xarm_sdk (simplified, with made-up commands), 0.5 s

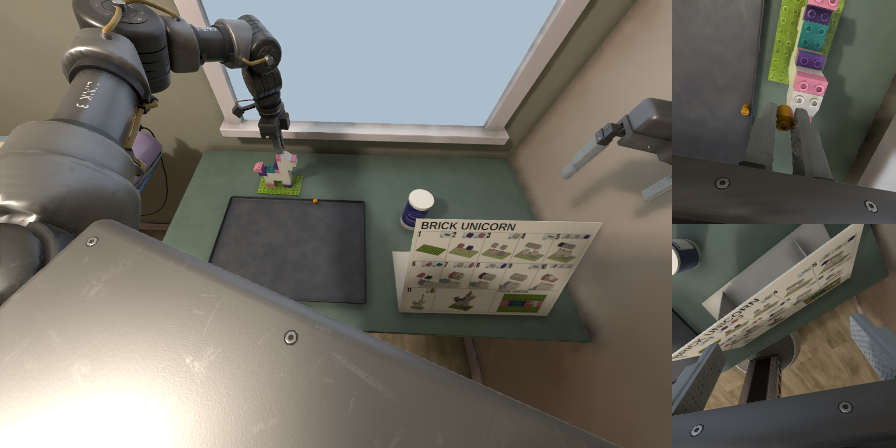R 543 -287 427, 0 0 -100, 0 -100 0, 110. L 601 424 210, 0 -1 -100, 95 30 -1, 14. Head 23 58. Camera 113 27 736, 48 20 -85, 39 -92 0
right.set_servo_cartesian([543.0, -286.7, 427.4, 180.0, 0.0, 0.0])
right.set_gripper_position(850)
left.set_servo_cartesian([601.2, 424.2, 210.2, -179.6, 0.3, 107.4])
left.set_gripper_position(112)
head.move(22.9, 58.4)

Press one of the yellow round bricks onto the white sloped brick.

right.set_servo_cartesian([543.2, -286.8, 427.2, 180.0, 0.0, 0.0])
left.set_servo_cartesian([615.3, 432.0, 190.0, -180.1, -0.2, 107.9])
left.set_gripper_position(82)
